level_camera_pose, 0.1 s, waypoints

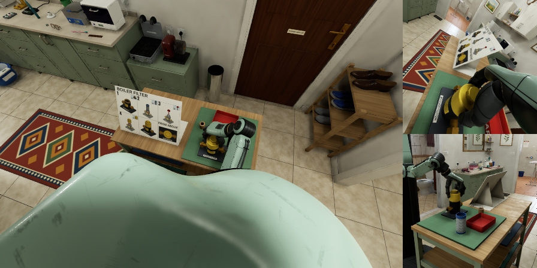R 67 785 398, 0 100 0, -79 0 62, 68, tips 18 12 149, 31 100 150, 8 99 150, -14 52 68. Camera 1800, 0 87 49, 100 0 0
R517696350500600500421500562068t500500500i500500500m500500500r500500500

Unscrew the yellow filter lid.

R517696350500600501406500534053t501509500i500495500m500495499
